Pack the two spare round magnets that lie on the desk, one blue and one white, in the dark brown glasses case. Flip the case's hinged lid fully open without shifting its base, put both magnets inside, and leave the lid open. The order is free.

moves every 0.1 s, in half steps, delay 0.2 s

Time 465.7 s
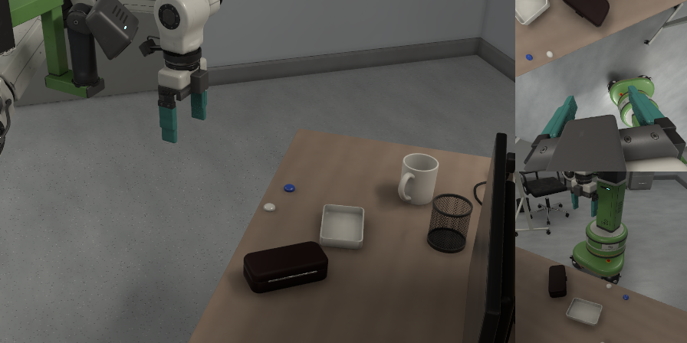C532 R469680579500600500454500411094e403635627

hold
Re504510502
Re512528506
Re516538508
R500504500e515536506
R503526498497494500500e502516503
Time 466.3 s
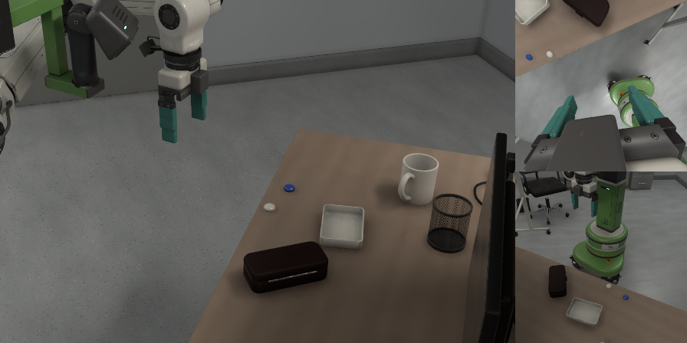C532 R469680579500600500454500411094e404638628

R509554495496486498500e494510505
R517580492493476498500e499532508
R527598489488470497500e507554509
R542600485486468498500e521568507
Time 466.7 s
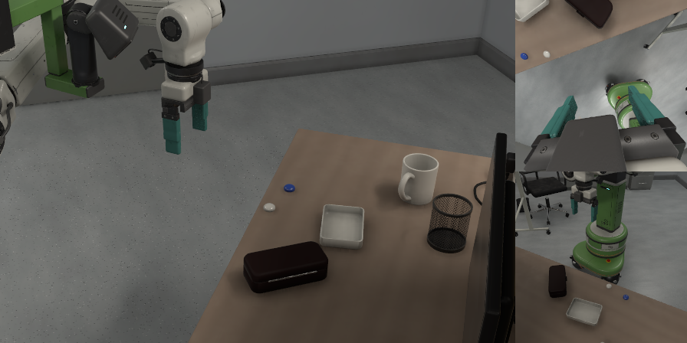C532 R470688578501600498461498408094e405642629

R556590481486466498500e537578499
R572574475486464498500e550570489
R585558472486464498500
R596542471484464499500
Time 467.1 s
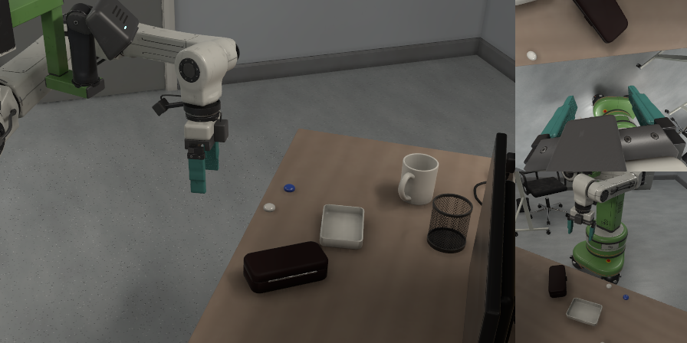C532 R480709575504599488484489402094e410656630

R602532471486466501500e572568462
R599530468486466501500e571582455
R595536466486468501500e564568452
R575544469487474503500e548546460
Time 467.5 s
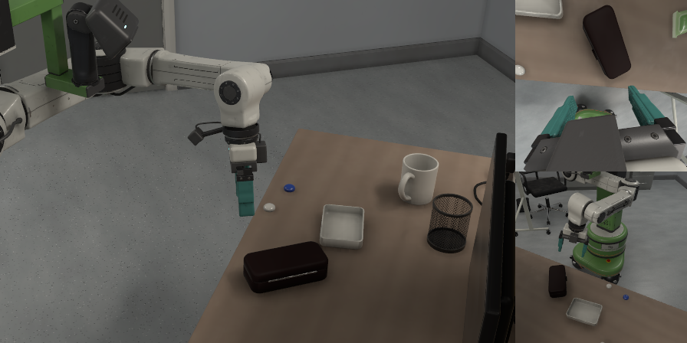C532 R501718568507597479510478403094e424669623

R553544474491480502500
R531542481493484501500
R513532487496490501500
R502516493
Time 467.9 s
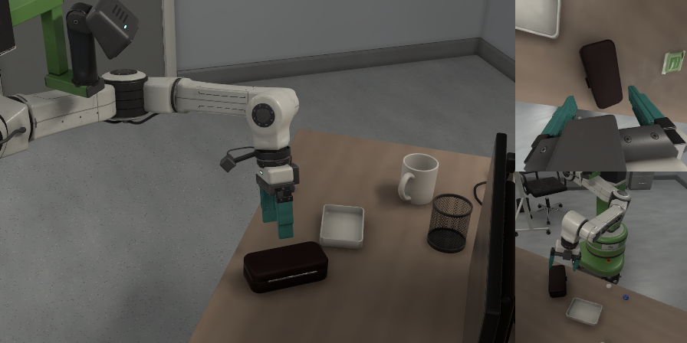C532 R514726563509596472527471408094e435680615

R500504497499498498500
hold
hold
hold
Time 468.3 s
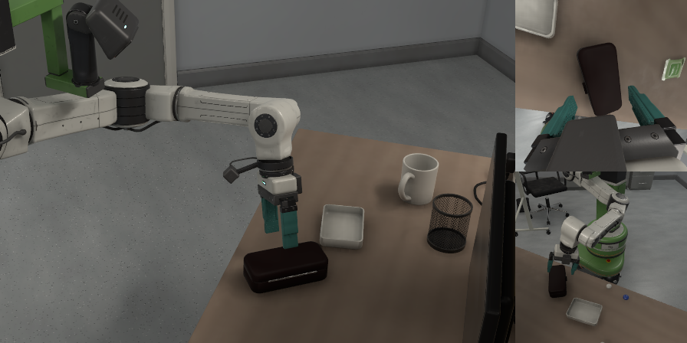C532 R516731561510595471532469410094e436684613

hold
R506510495
R511520489
R510532484
R509538485
R506538488
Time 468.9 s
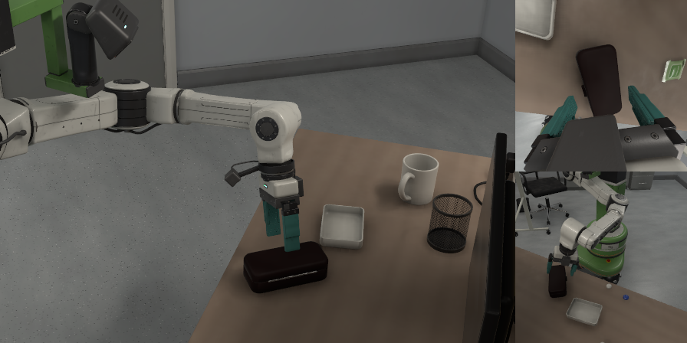C532 R517733560510595470531469410094e437685612

R503532490
R501522492e505502496
R501516494e503500498
hold
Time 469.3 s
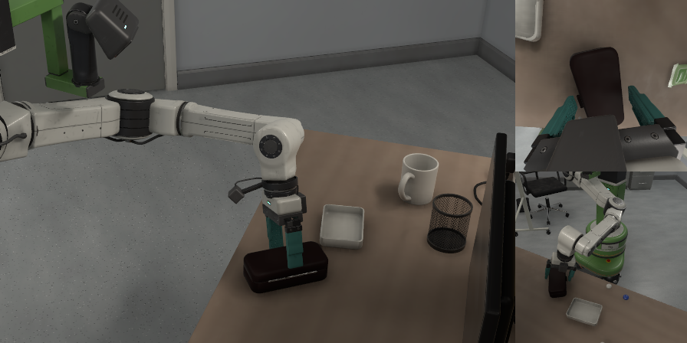C532 R519740557510595470531469410094e438689610

R500502500
hold
hold
R500500500500502500481
hold
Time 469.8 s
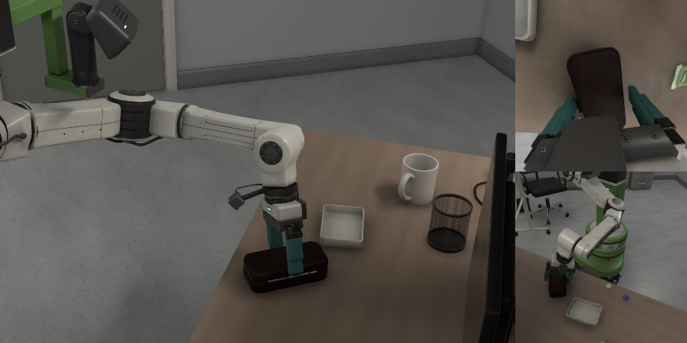C532 R519743556510595470531469410094e438689609

hold
hold
hold
hold
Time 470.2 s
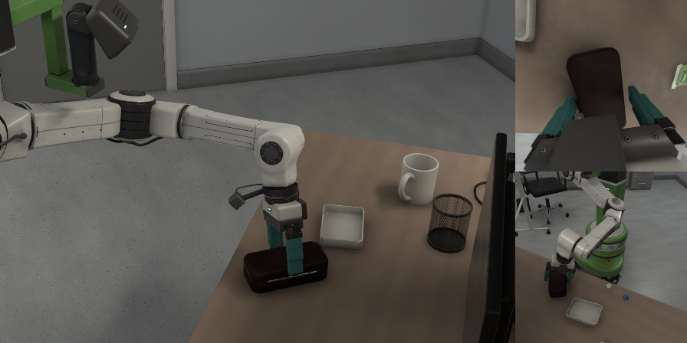C532 R519743556510595470531469410090e438689609

hold
hold
Re499508498
R499498498500500500490e499516496
Re498528491
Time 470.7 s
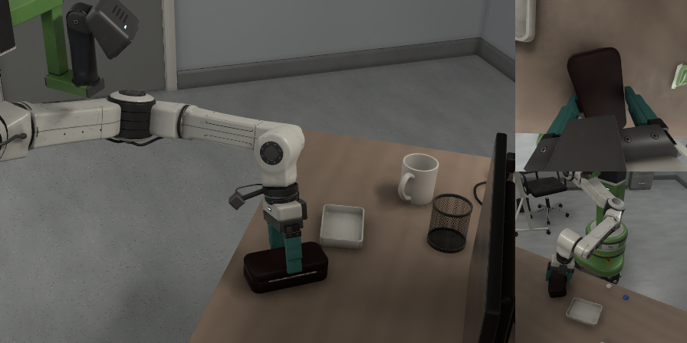C532 R519743556510595470531469410082e438690609

R500500500e497530490
R500504500e499518493
R500506500503500500500e502504496
R500504500507500502500
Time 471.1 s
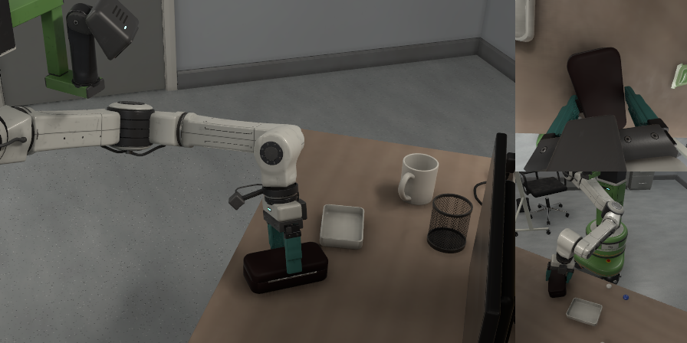C532 R519743556510595470531469410082e438695608

R500502500514500505500
R500502500518500506500
R498500501521500507500
R498500501523500507500
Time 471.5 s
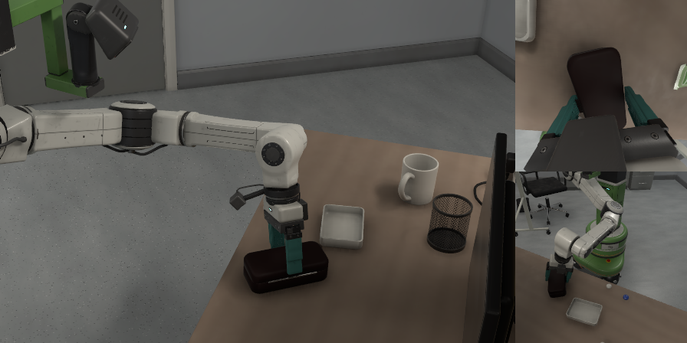C532 R519743556509596474531472409082e439694607

R500500500525500509500
R502498499527500509500
R500496500533500510500
R500492497537500512500
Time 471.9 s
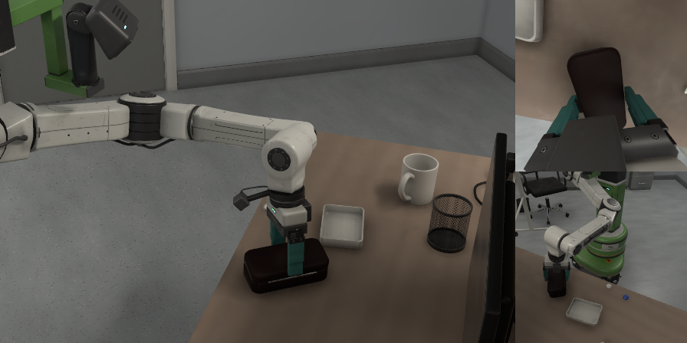C532 R519741556504599488532487406082e445688604

R502490496537500512500
R501490494534500511500
R502490496533500510500
R502492496530500509500e530490451
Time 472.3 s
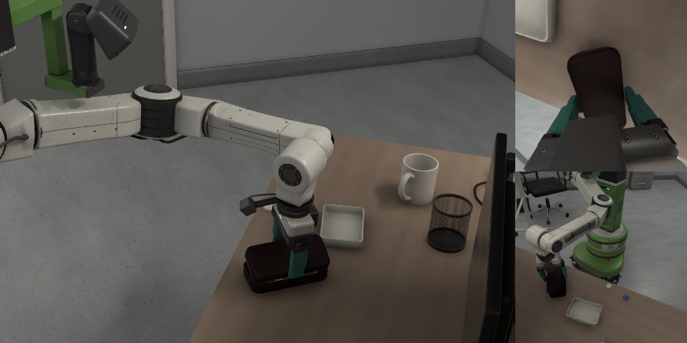C532 R519739555496599512532512406082e454680595

R502494496526500507500e526500455
R501494494519500505500
R500496497514500505500
R502498499507500502500
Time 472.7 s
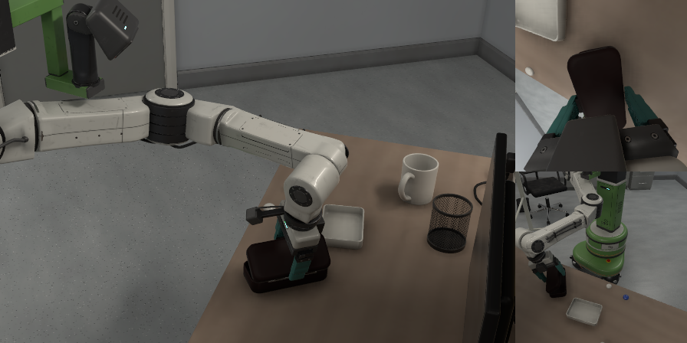C532 R520737554488593534530536412082e460677585

hold
R500500500
hold
R500500500500500500512
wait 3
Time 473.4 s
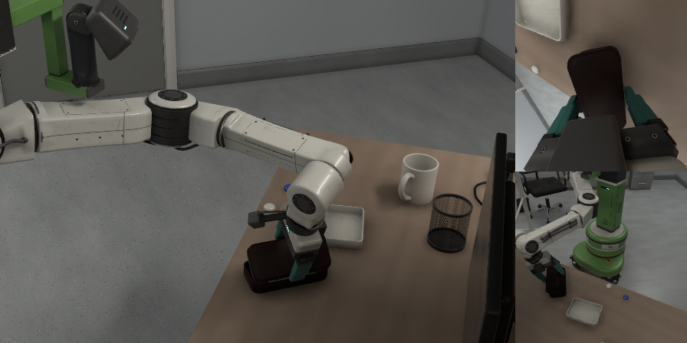C532 R520737554487591538530541414082e462676581

hold
hold
R499498498497500500500
R500496497488500494500
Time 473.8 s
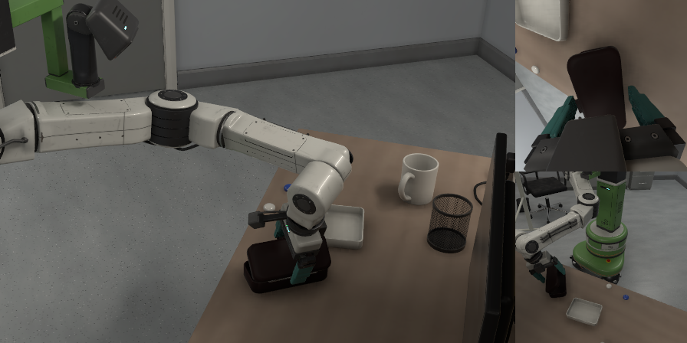C532 R520737554487591538530541414094e462676581

R501492494478500492500
R501490494470500491500e474506545
R502490493466500489500e471506548
R501488494465500487500e467510551
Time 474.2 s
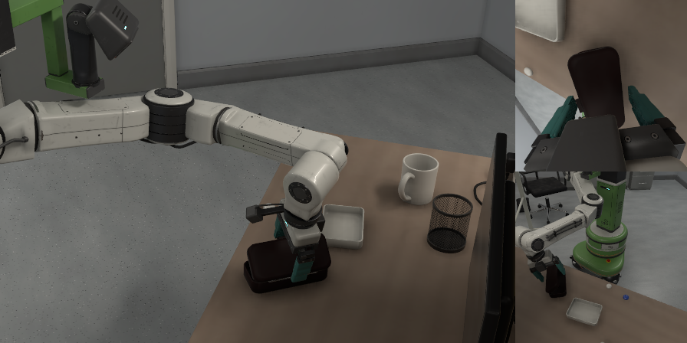C532 R520736553490595531531532411094e460677585

R501488494465500487500
R500488497466500489500
R500488500464500490500
R498490504463500488500
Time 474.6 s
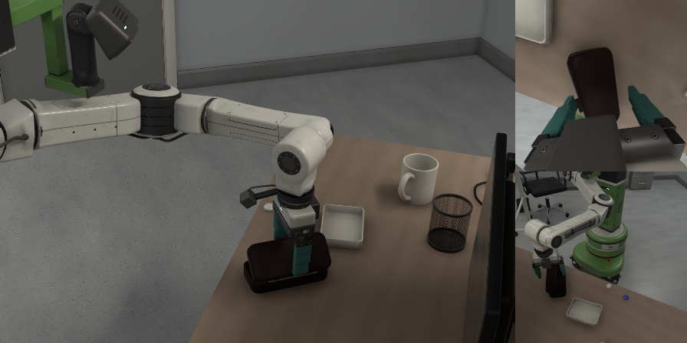C532 R520734552500600503532503405094e453679596

R498492507465500487500
R498492507466500489500
R496494508466500489500
R496496508466500489500
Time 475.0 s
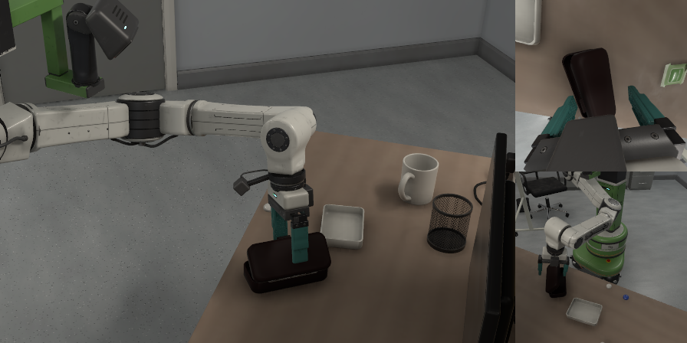C532 R520732553508597477531475408094e445687604

R498498507466500489500
R498500507465500487500
R498500507465500487500
R498500504469500489500
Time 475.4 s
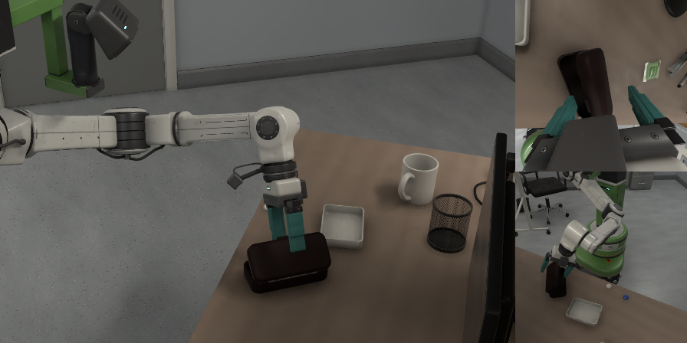C532 R520731554516587453528450418094e436698608

R498500501471500489500
R500498500475500491500
R500498500481500495500
R499500498490500497500
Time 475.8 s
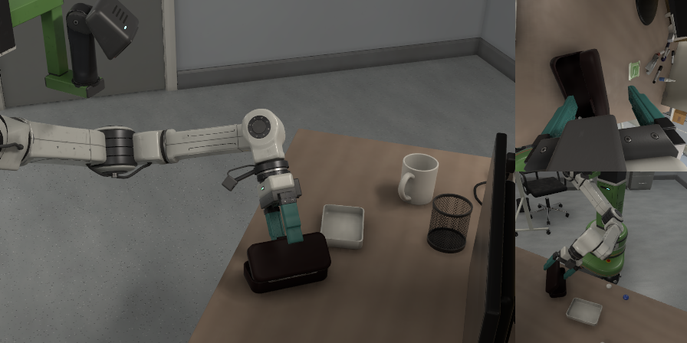C532 R519731555522574436524432430094e428709608

hold
R500498500
hold
hold
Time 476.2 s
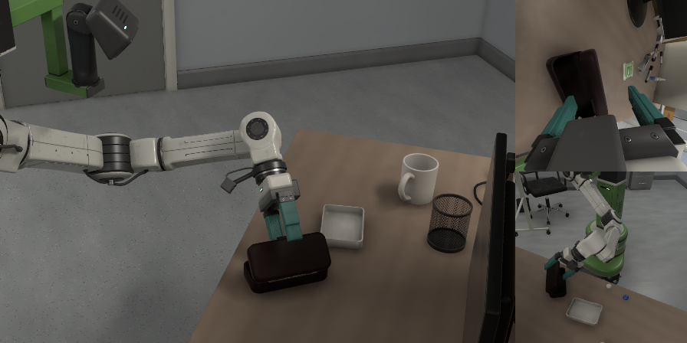C532 R519731555524567430522426436094e426713606

R500500500500500500460
R500502500500500500460
R500502500503500500460
R500500500506500501500
R498498501506500501460
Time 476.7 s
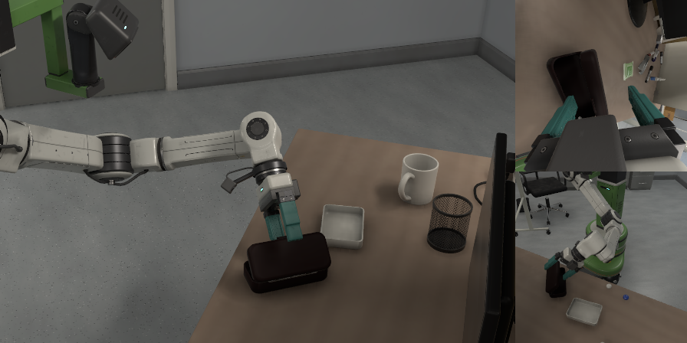C532 R519731555524567430522426436094e426713606

R498500501504500502460
R498500501504500502460
R499500498504500502460
R499500498504500502460
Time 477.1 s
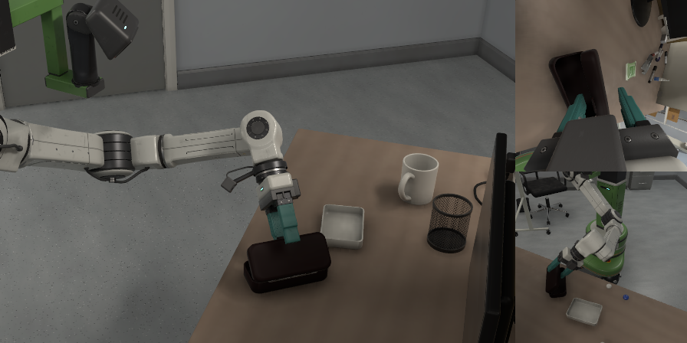C532 R519731556523570433523429434055e427712607

R500500500504500502500
R502496499507500502500
R502494496511500504500
R503494490519500505500
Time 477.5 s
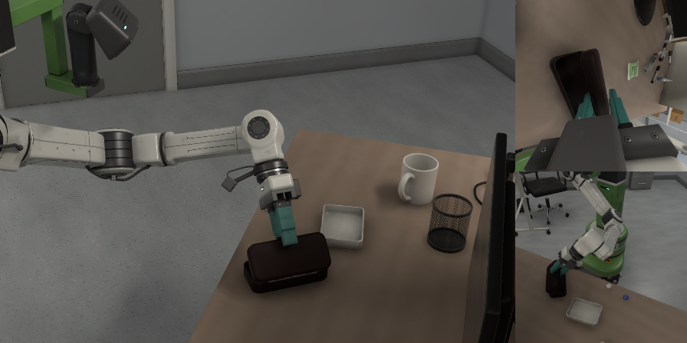C532 R519731555522573435524431431025e427711607

R505492486526500507500
R505492484531500511500
R505494484534500511492
R506494482535500513500
